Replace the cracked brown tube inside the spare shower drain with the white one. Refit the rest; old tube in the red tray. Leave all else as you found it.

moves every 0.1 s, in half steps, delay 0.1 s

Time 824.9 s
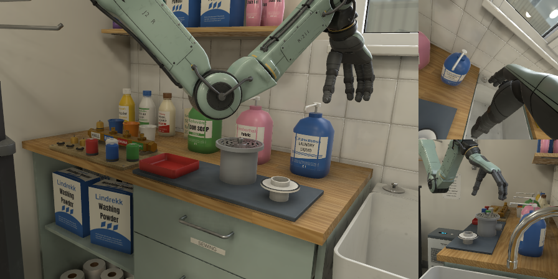C513 R589522472500600500575500566115t519487648i527625649m505626650r484626645e506520433

hold
Rm500498500
Ri497500500m500477498r500488501
Ri495500500m501448482r500451492
Ri493500499m502435455r502429465
Rm502451449r503438437
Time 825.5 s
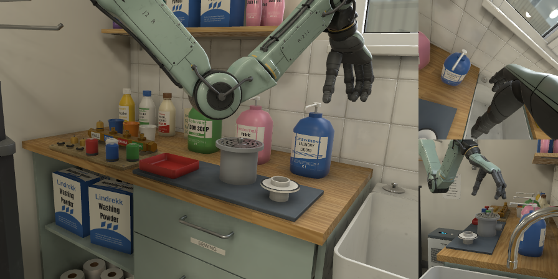C513 R589522472500600500575500566100t519487648i524625649m506588641r483594644e506520433

Rm502478463r503470443
hold
Rm501498492r500500491
Ri499500500m500500494r500500498
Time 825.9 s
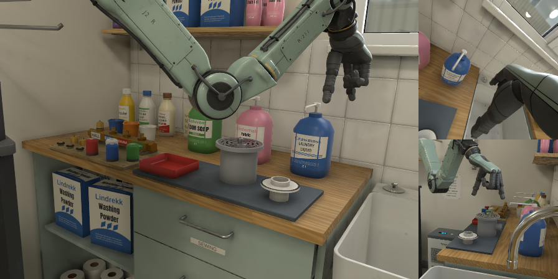C513 R589522472500600500575500566081t520487647i520621650m508553596r486548582e506520433

R488506503500498500500t500503501i500497500
R468518506502494499500t500507501i500494500
R442532512501488497500t500510501i500491500
R421542519503484497500t500511501i500490500
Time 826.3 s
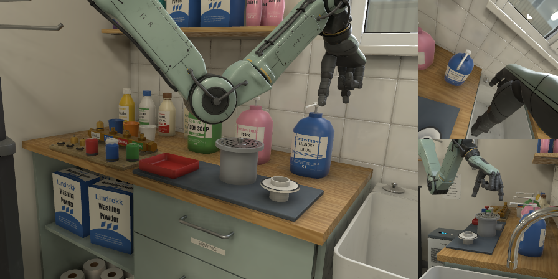C513 R585525473501600501573499569073t520492649i520615650m508553590r486548580e504523432

R410548523504482499500t500511500i500490500
R410548523504482499500t500511500i500490500
R410546527502484499500t500510500i500489500
R410546529502486499500t500510500i500489500
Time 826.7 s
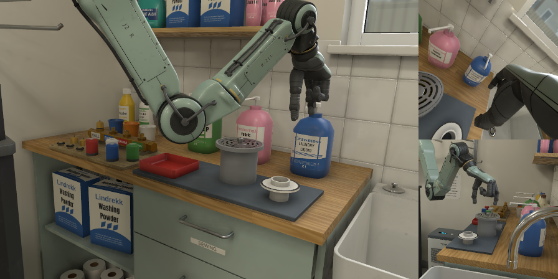C513 R565535478503600503563496578053t520506649i520603650m508553590r486548580e488533431

R411542536502488499500t500510500i500489500
R411540542503492501500t500509500i500489500
R413536548501494502500t500509500i500489500
R415532551500496500500t500510500i500495500
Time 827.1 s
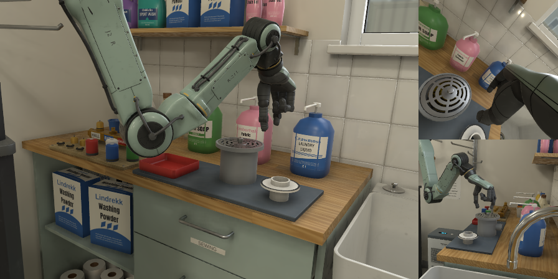C513 R546544487504600505557494582035t520517649i520589650m508553590r486548580e471541429

R430524545t500510500i500496500
R449518533t500503499i500494499r500500499
R471510520t501515496i503480495m500500497r500500497
R490504506t500501500i500499500m500499500r501500500
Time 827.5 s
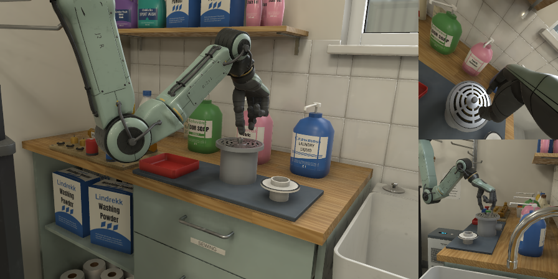C513 R532549496504600504556494583023t520526649i520582650m508553590r486548580e459544428

Rt500502500i500501500m500500501r500500501
Rt499496502i498511503
Ri499505501
hold
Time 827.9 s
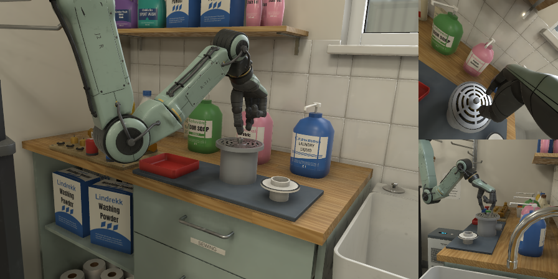C513 R531549496504600505556494583018t520529648i521580649m508552590r487548580e458544428

hold
hold
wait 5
R492516507t500504500i500497500
R484530513t500507500i500494500
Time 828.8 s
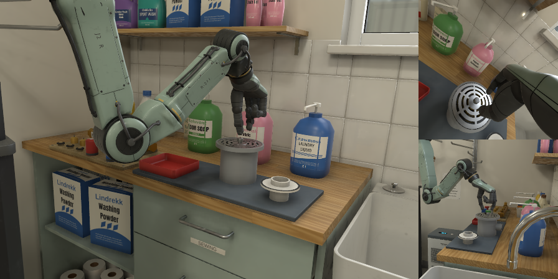C513 R531550496504600505556494583020t519529649i520583650m508553590r486548580e458544428

R485536510
R491534506t500506500i501494500
R496520501t500505500i501494500
Rt500505500i501494500
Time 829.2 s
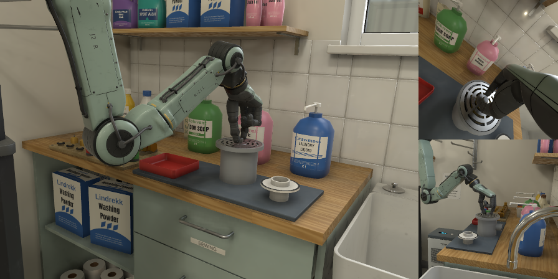C513 R529556498504600504556494583010t520535649i521577650m508553590r486548580e453545426

Rt500505500i501494500
Rt500505500i500499500
Rt500504499i500495499m500500499
R500502500t501511496i502488496m500500497r500500497
Rt502517494i503481493m500499496r500500496
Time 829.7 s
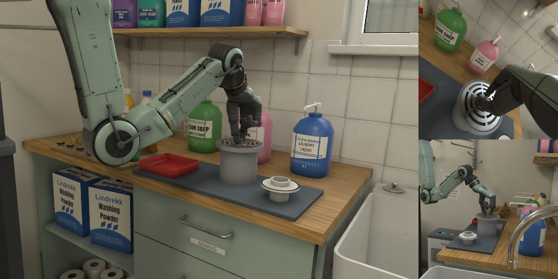C513 R528557498504600505556494583004t520540650i521573651m508553590r486548580e453545425

Rt502519493i504480492m500500496
Ri503480493m500500496r500500496
Rt502519493m500500496
R500496500t502519494m500500496r500500497
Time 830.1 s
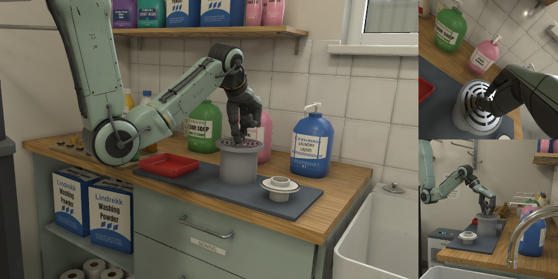C513 R529557498504600505556494583002t520541649i522571650m508552586r486548576e453545425

R499478498m500500496r500501497
R497458497500502500500
R478458489500510500500m500500496r500501497
R458468480500520500500
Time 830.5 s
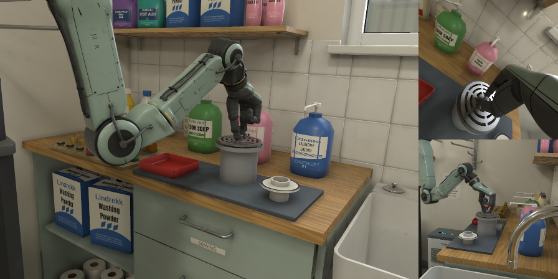C513 R528553498504600505557494582002t520540649i522571650m508553580r486549572e454545426

R440482474500528500500m500500497r500501497
R432492471500532500500m500501498
R432498469500534500500
R434498468500534500500m500501499r500501499
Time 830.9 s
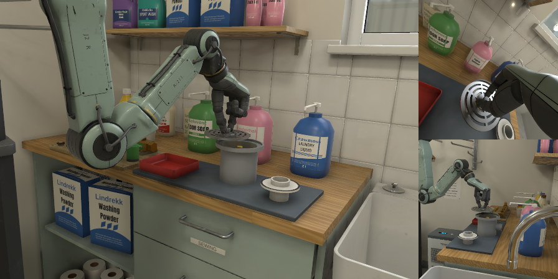C513 R516549492505600504572494570002t520540649i522571650m508553577r486550569e445546421

R434500468501532502500
R434502470499532503500
R442508474498534501500
R453516480498534501500
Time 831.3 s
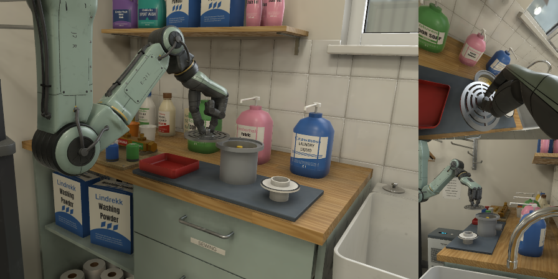C513 R502549485505600503587494549003t520540649i522571650m508554576r486551568e435546409

R468530485499534503500
R481540490499534503500
R490546496500534500500
R496552501500532500500
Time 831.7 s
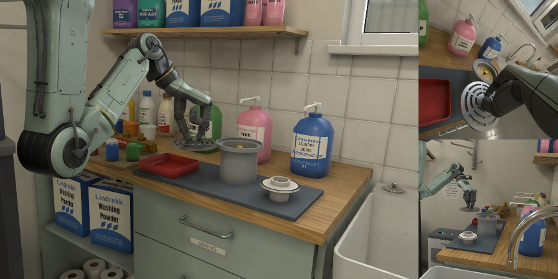C513 R495554482506600502596494527003t520540649i522571650m508554576r486551568e434545402

R503560503498532501500
R509566505498532501500
R519574510500528500500
R527578513500522500500
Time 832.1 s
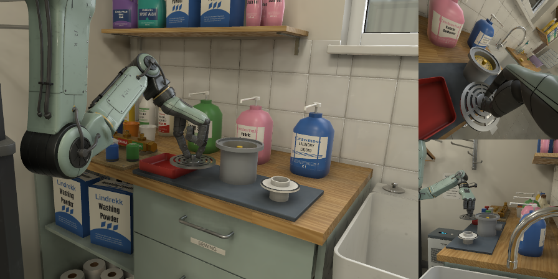C513 R495569482506600500600494499003t520540649i522571650m508554576r486551568e435546403

R521564509500512500500
R510542504502506499500
R503520503
R500504500500500500500
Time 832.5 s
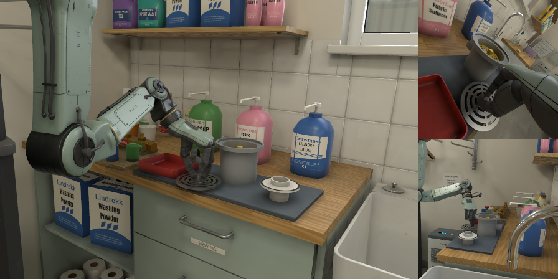C513 R499583484506600499599494488003t520540649i522571650m508554576r486551568e436546405

hold
hold
R500502500t502515495i502486495
Rt501505499i501495499
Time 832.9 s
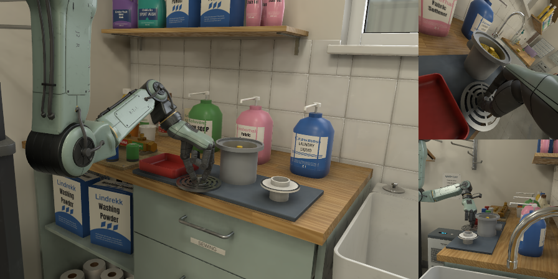C513 R499584484506600499599494488003t520541649i522571650m508554576r486551568e436546405

Rt500499500i500501500
hold
R500500500t500499500i500501500
R500494500t500499500
